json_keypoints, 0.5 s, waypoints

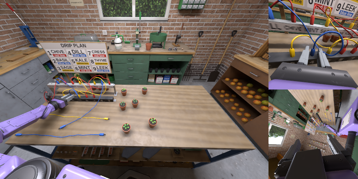R 311 -367 561, 37 78 -51, -89 14 -44, 94. L 497 676 58, 97 0 -26, 0 -100 0, 30. Base. Head 15 42. Camera 131 22 606, 72 19 -67, 26 -97 0
{"right": {"points": [265.8, -460.0, 621.6, 361.2, -374.7, 585.7, 259.9, -358.5, 536.0]}, "left": {"points": [381.3, 676.3, 89.0, 497.0, 651.3, 57.6, 497.1, 700.9, 57.7]}, "base": [0.0, 0.0, 0.000], "head": [0.263, 0.734]}

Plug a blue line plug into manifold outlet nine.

{"right": {"points": [265.6, -460.2, 621.4, 361.0, -374.9, 585.6, 259.7, -358.7, 535.9]}, "left": {"points": [309.0, 687.3, 169.1, 408.6, 642.8, 113.1, 413.3, 691.5, 104.8]}}
